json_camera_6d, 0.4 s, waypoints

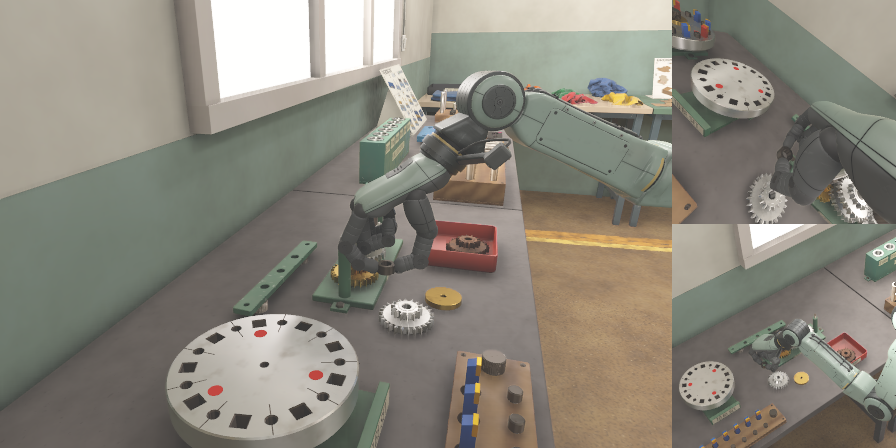R 67 66 650, -2 96 28, -100 -2 2, 9, tips 23 36 128, 24 74 130, 8 54 76, -13 52 67. Base. Camera 395, -1 -93 -37
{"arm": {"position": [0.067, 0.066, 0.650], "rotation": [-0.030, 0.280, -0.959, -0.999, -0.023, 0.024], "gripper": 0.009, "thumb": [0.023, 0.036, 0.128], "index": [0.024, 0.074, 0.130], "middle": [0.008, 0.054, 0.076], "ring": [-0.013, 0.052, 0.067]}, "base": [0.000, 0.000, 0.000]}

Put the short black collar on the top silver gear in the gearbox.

{"arm": {"position": [0.051, -0.013, 0.772], "rotation": [-0.030, 0.281, -0.959, -0.999, -0.020, 0.025], "gripper": 0.000, "thumb": [0.023, 0.040, 0.127], "index": [0.025, 0.068, 0.128], "middle": [0.008, 0.054, 0.076], "ring": [-0.013, 0.052, 0.067]}, "base": [0.000, 0.000, 0.000]}
